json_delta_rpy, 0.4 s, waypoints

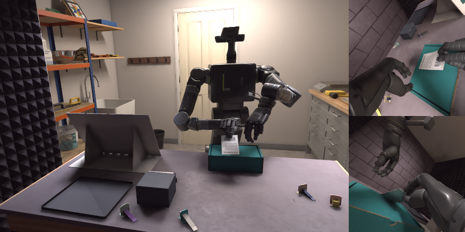R 517 -127 1028, 81 -36 -47, 43 -19 88, 0, tips 16 41 124, 24 53 125, 6 55 124, -10 42 59, -22 41 54. L 609 -45 1049, -1 0 -100, -62 78 0, 21, tips 15 -29 124, 24 -65 125, 6 -65 125, -10 -40 66, -22 -39 59. Base. Camera 1608 -383 1414, -97 0 -24, 1 100 -4

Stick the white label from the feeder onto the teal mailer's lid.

{"right": {"position": {"x": -7.9, "y": 2.8, "z": -22.0}, "rotation": {"roll": 0.1, "pitch": 0.0, "yaw": 0.0}, "thumb": {"thumb_x": 0.8, "thumb_y": 1.1, "thumb_z": -0.7}, "index": {"index_x": -0.3, "index_y": -1.9, "index_z": -1.0}, "middle": {"middle_x": -0.1, "middle_y": -1.1, "middle_z": -0.1}, "ring": {"ring_x": 0.0, "ring_y": 0.0, "ring_z": 0.4}, "little": {"little_x": 0.7, "little_y": -0.5, "little_z": 0.5}}, "left": {"position": {"x": -20.0, "y": -78.1, "z": -39.1}, "rotation": {"roll": 0.1, "pitch": -0.1, "yaw": 0.0}, "thumb": {"thumb_x": 0.1, "thumb_y": 0.2, "thumb_z": 0.0}, "index": {"index_x": -0.1, "index_y": 0.0, "index_z": -0.4}, "middle": {"middle_x": 0.3, "middle_y": -0.3, "middle_z": 0.0}, "ring": {"ring_x": 0.0, "ring_y": 0.0, "ring_z": 0.1}, "little": {"little_x": 0.2, "little_y": 0.0, "little_z": 0.1}}, "base": {"forward": 0.0, "left": -0.1, "turn_left": 0.0}}
